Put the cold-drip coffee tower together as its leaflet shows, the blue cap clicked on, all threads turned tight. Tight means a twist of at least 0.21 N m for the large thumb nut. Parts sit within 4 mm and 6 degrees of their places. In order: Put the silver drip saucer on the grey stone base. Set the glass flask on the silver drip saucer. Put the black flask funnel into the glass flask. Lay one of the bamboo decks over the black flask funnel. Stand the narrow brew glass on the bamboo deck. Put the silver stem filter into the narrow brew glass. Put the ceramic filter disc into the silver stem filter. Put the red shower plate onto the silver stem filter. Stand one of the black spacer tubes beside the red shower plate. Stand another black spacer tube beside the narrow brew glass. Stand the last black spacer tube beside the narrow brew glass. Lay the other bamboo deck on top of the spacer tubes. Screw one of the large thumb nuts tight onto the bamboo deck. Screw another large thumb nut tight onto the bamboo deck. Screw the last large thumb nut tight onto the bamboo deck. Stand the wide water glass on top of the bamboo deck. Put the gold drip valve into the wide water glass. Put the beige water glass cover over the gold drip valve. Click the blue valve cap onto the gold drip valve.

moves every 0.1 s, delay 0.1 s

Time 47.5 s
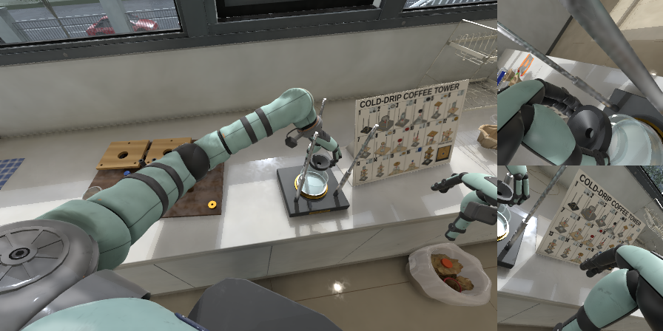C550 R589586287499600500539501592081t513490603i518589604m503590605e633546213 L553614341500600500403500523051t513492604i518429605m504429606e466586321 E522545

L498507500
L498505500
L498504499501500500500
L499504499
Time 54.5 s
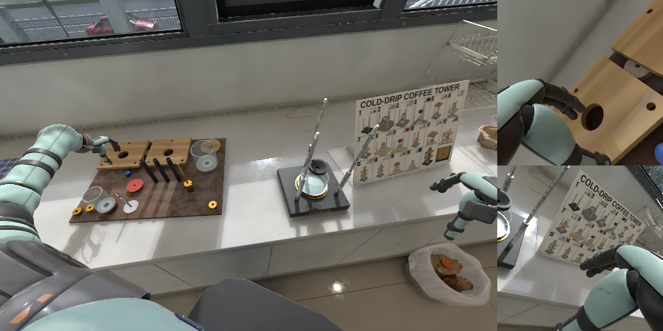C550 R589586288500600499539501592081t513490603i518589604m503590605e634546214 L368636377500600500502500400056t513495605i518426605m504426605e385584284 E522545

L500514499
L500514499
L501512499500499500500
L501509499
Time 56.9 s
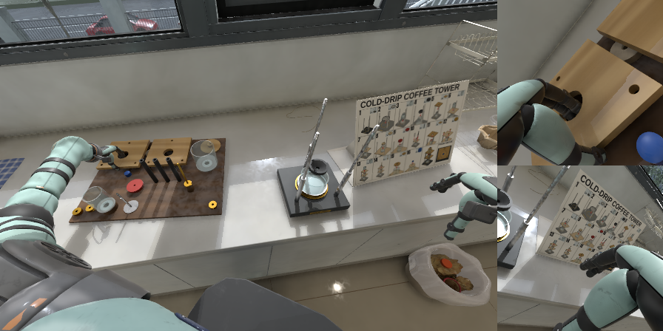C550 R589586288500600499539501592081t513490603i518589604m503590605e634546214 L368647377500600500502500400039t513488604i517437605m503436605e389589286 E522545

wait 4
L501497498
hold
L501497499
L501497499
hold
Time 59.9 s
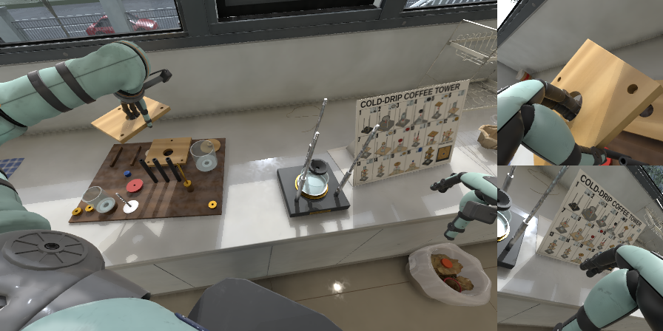C551 R589586287500600499539501592081t513490603i518589604m503590605e634546213 L428584362500600500583500445039t512488604i517437605m503436605e390547301 E522545

L525486494499498500500e515478513
L525486493e516468510
L527488492e519460508
L530488492e522458507
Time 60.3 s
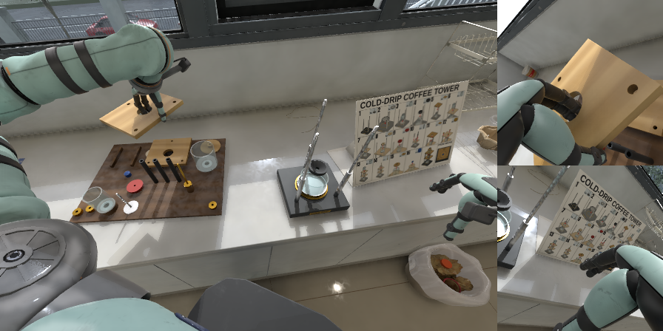C550 R589586287500600499539501592081t513490603i518589604m503590605e634546213 L440578360500600500585500448039t512488604i517437605m503436605e397537307 E522545

R501498499501500500500 L532486492500502500500e526459507
L539488490500504500500e529464508
L546488488501507500500e535468510
L549490487501510500500e537473510
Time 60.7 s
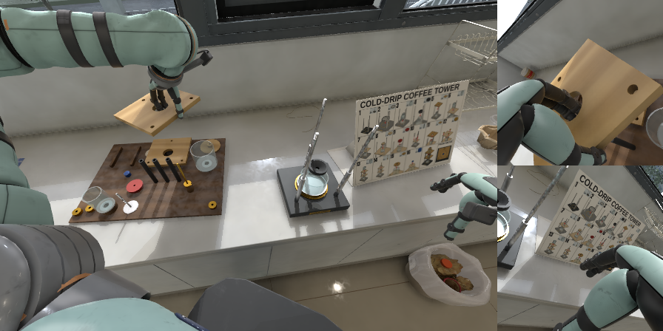C550 R589586287500600500539500592081t513490603i518589604m503590605e634546213 L455574356501600499584499445039t512488604i517437605m503436605e408519310 E522545

L550492487500512500500
L551494487500513500500
L551495487500513500500
L551495487500513499500e540489508
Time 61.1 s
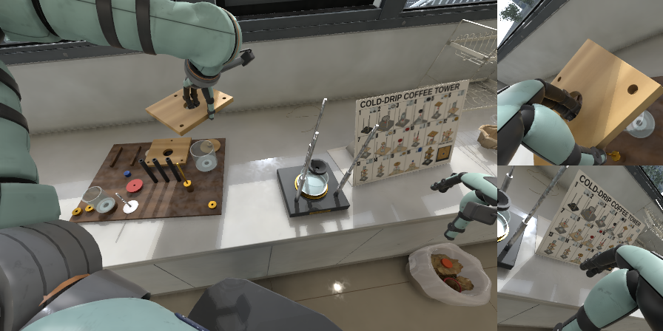C551 R589586287500600500539500592081t513490603i518589604m503590605e633546213 L477571350500600500573500432039t512488604i517437605m503436605e424510314 E522545

L551494487500513499500e540491506
L551494487500513499500e540495505
L551495487500514499500
L551494488500514500500
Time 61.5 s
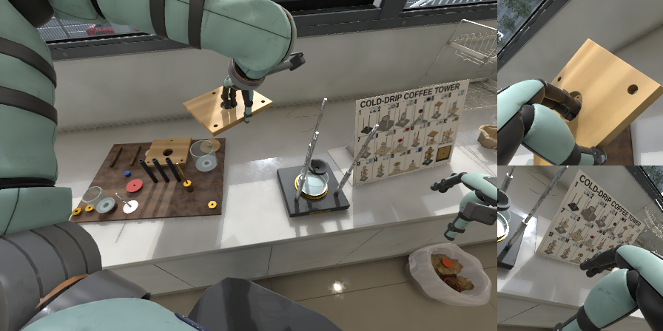C551 R589586287500600500539500592081t513490603i518589604m503590605e633546213 L499570345500600500558500419039t512488604i517437605m503436605e441506317 E522545

L551494488500513499500
L551495487500513499500
L550495487500513499500e537510502
L550495488501514499500
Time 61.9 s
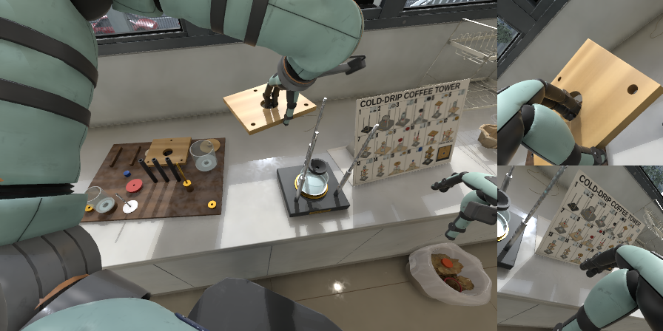C551 R589585287500600500539500592081t513490603i518589604m503590605e633545213 L519568340500600499543499410039t512488604i517437605m503436605e459505316 E522545

L550495488501514499500
L548495488500513499500t503473493i500517496m500511496
L544495489500512498500
L533496492500509498500
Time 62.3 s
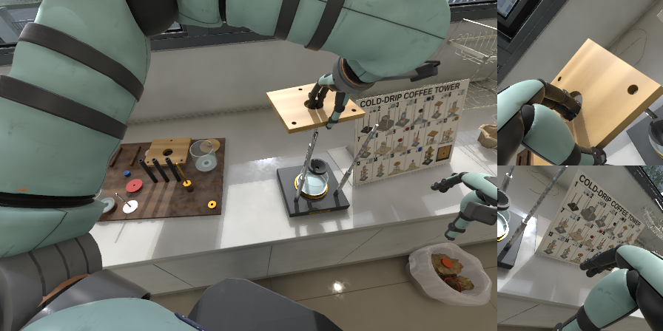C551 R589586287500600500539500592081t513490603i518589604m503590605e633545213 L544567334499600499522500402039t512488604i517437605m503436605e476509314 E522545

L521496495501506499500
L509497497
L501498499500501499500
hold
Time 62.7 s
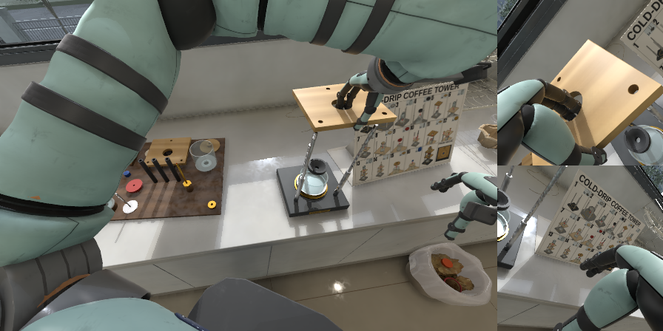C551 R588586287500600500539500592081t513490603i518589604m503590605e633546213 L555566331499600500513500401039t512488604i517437605m503436605e483512312 E522545

hold
L499498499
hold
L498498499
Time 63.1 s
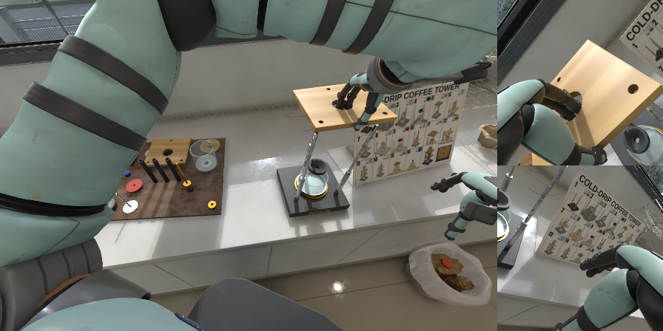C551 R588586287500600500539500592081t513490603i518589604m503590605e633545213 L555566331500600499512499401039t512488604i517437605m503436605e483512312 E522545

L497499499
R498498499 L497499499501500500500
hold
hold
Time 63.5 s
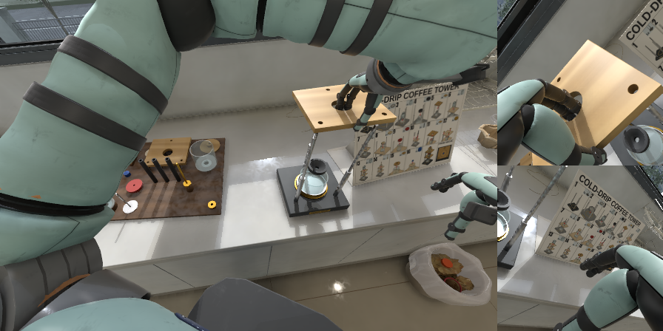C551 R588586287500600500539500592081t513490603i518589604m503590605e633545213 L555566331500600499512499401039t512488604i517437605m503436605e483512312 E522545

L499501500
L498504500501501500500
L498505500502501501500
L498505500
